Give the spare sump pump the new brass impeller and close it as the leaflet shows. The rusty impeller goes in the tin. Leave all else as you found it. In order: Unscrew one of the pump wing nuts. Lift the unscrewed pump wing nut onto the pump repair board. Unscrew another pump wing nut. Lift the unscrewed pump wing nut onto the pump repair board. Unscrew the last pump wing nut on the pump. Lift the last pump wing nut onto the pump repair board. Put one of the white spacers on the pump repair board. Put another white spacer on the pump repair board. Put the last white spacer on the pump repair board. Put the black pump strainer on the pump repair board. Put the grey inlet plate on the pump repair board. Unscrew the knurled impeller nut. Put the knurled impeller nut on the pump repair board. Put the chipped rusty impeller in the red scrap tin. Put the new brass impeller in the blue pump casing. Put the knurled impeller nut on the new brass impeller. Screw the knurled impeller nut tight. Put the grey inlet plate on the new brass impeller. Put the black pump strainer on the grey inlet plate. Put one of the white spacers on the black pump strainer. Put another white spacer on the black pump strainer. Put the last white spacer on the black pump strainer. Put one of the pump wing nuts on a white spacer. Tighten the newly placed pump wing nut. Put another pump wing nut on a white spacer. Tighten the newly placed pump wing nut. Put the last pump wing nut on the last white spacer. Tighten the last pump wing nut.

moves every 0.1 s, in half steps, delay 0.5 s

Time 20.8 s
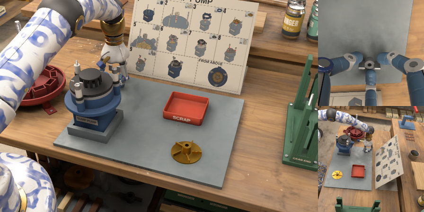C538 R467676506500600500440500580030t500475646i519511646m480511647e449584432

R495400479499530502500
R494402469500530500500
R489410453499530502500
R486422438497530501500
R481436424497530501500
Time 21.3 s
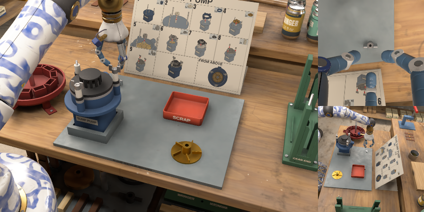C538 R467655506500600501447500585038t500473646i523514647m477514646e448573428

R476450413499530502500
R476466405499530502500
R476480401497530501500
R475490398497528501500
R475498398497528501500
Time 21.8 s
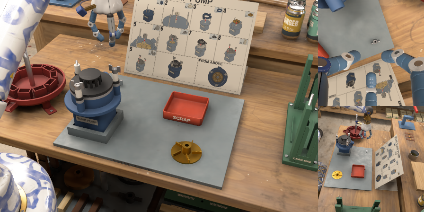C538 R464630495500600501474499596038t500473646i523514647m477514646e444554417

R475500398497530501500
R474500400499530502500
R476502401499528502500
R478506409496526503500
R483522434496518503500
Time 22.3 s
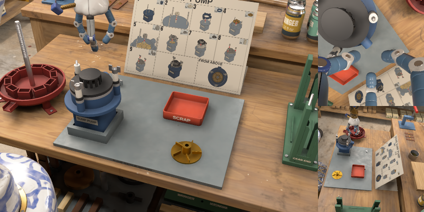C538 R458621470500600501502499600038t500473646i523514647m477514646e435535394

R490538463497508501500
R497540485
R500534496
R501520498
hold
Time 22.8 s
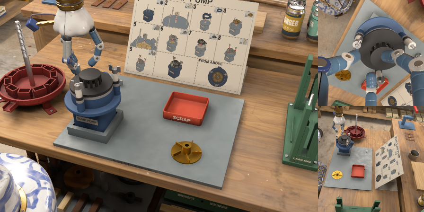C538 R451621443500600501529499596038t500473646i523514647m477514646e424526372

hold
hold
R509498509
R518498517
R527500517
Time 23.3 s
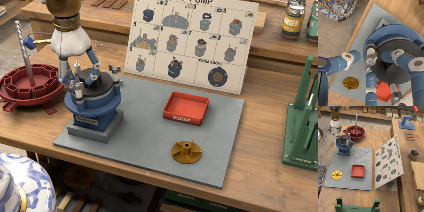C538 R450630437500600500532500595038t500473646i523514647m477514646e424526372

R532500517
R526500523
R514500533
R498500538t500503500
R484498534t500504499
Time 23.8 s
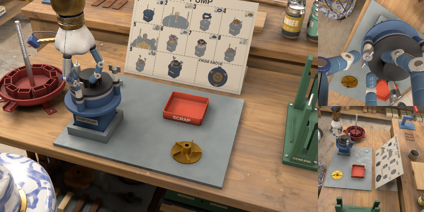C538 R453630440500600500532500595038t500473646i523514647m477514646e425526374

R471498521
R462500507t500504499
R464500490
R471500478
R484500466t500498501
